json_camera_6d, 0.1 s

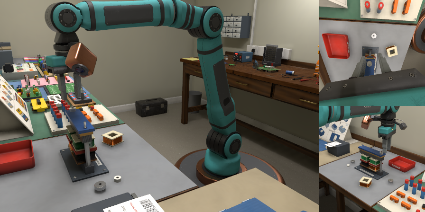R -271 -35 805, -1 95 31, 70 -22 68, 35. Base. Camera 390, 1 -95 -31
{"arm": {"position": [-0.271, -0.035, 0.805], "rotation": [-0.713, -0.223, 0.665, 0.701, -0.219, 0.678], "gripper": 0.035}, "base": [0.000, 0.000, 0.000]}

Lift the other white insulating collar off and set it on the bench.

{"arm": {"position": [-0.261, -0.017, 0.777], "rotation": [-0.250, -0.303, 0.920, 0.968, -0.075, 0.238], "gripper": 0.035}, "base": [0.000, 0.000, 0.000]}
